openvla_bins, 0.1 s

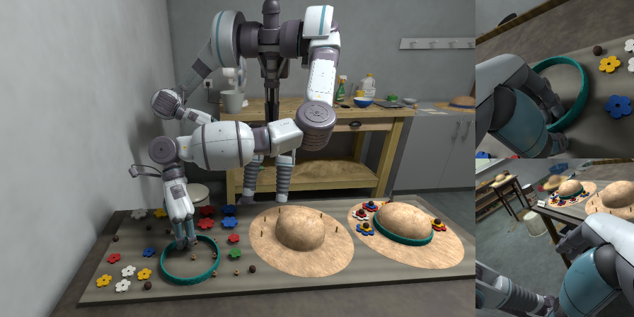R -82 -126 1097, 58 34 74, 65 35 -67, 119, tips 21 -14 152, 30 130 154, 6 130 155. L -163 228 715, 1 91 42, -53 -35 77, 24, tips 21 -36 153, 34 -80 155, 9 -80 155. Base. Camera 541, -1 -91 -41

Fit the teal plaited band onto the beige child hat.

128 128 128 128 128 128 255 128 128 128 128 128 128 128 128 128 128 129 128 128 128 128 52 128 128 128 128 128 128 128 128 128 128 128 128
